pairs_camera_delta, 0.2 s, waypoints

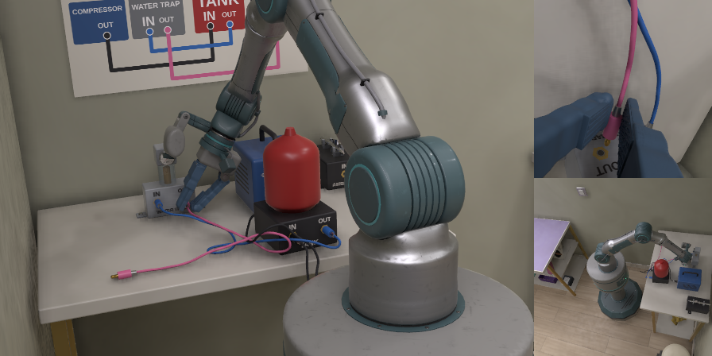R -176 56 1581, -48 86 19, -84 -38 -39, 12. Base. Camera 606, -5 -94 -33

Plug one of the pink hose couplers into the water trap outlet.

position x=+0 y=+1 z=+0 rotation rx=+0.0 ry=-0.1 rz=-0.1 grip=-12 | base forward=+0 left=+0 turn_left=+0.0
